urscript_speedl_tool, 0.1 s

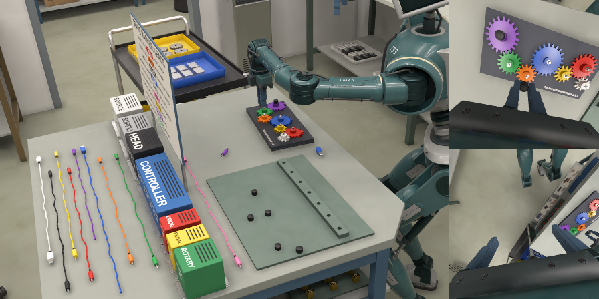R 381 635 1999, 0 100 0, -39 0 -92, 110. L 63 891 1772, 0 100 0, 31 0 -95, 17. Base. Camera 986, -4 52 85, 100 8 0

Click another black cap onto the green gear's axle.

speedl(in_tool([0.000, 0.000, 0.000, 0.00, 0.00, 0.00]), a=5) # right
rq_move(0) # right
speedl(in_tool([0.064, -0.113, 0.037, 0.00, 0.00, 0.00]), a=5) # left
rq_move(255) # left
set_base([0.000, 0.000, 0.00])
